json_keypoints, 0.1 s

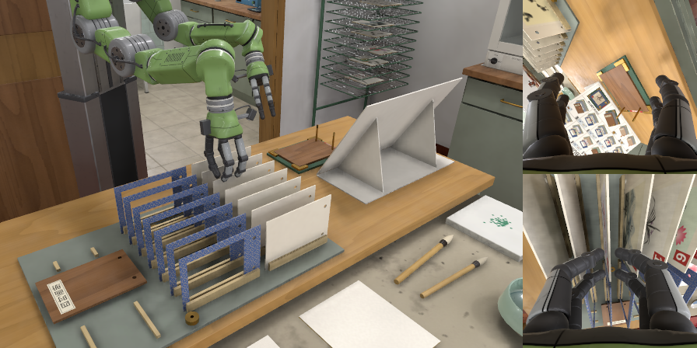R 560 -366 144, 12 -7 -99, 86 -49 14, 14, tips 18 -15 146, 18 15 147, -18 15 147, -18 -15 147. L 483 61 141, 45 -46 -77, -22 78 -59, 126, tips 18 74 147, 18 -74 147, -18 -74 147, -18 74 147. Base. Camera 978 -1184 651, -33 81 -49, 92 39 2
{"right": {"points": [545.3, -357.9, 262.7, 544.9, -357.4, 141.5, 574.2, -374.3, 146.1], "thumb": [18.5, -15.0, 146.4], "index": [18.4, 15.1, 146.7], "middle": [-18.4, 14.6, 146.8], "ring": [-18.4, -14.9, 146.9]}, "left": {"points": [428.9, 116.2, 233.6, 466.6, 117.9, 98.2, 499.0, 4.7, 184.6], "thumb": [18.4, 74.0, 146.6], "index": [18.4, -74.0, 146.6], "middle": [-18.4, -74.0, 146.6], "ring": [-18.4, 74.0, 146.6]}, "base": [0.0, 0.0, 0.000]}

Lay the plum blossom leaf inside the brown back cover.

{"right": {"points": [544.6, -357.4, 252.5, 548.5, -359.4, 132.0, 569.6, -371.5, 135.4], "thumb": [18.4, -10.1, 146.4], "index": [18.4, 10.0, 146.7], "middle": [-18.4, 8.9, 146.8], "ring": [-18.4, -9.0, 146.9]}, "left": {"points": [422.9, 136.6, 226.8, 490.9, 139.5, 103.8, 512.8, 32.0, 200.2], "index": [18.4, -74.1, 146.5], "middle": [-18.4, -74.1, 146.5]}, "base": [-0.1, -0.1, 0.000]}
